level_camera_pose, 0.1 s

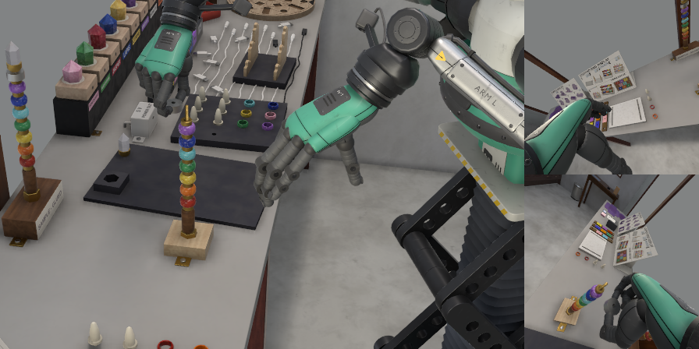R -125 693 1245, 0 100 0, -36 0 -93, 14, tips 18 26 107, 18 66 108, 6 45 63, -10 42 56, -22 41 51. L 79 576 868, 0 100 0, 97 0 23, 96, tips 15 12 123, 21 -106 124, 4 -106 125, -13 -107 122, -28 -104 102. Base. Camera 1751, 2 55 84, 100 -4 0
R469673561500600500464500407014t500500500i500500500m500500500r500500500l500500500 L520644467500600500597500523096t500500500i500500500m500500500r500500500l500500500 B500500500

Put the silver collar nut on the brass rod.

R467668557499600499478499403000t500505498i501493497r500499501
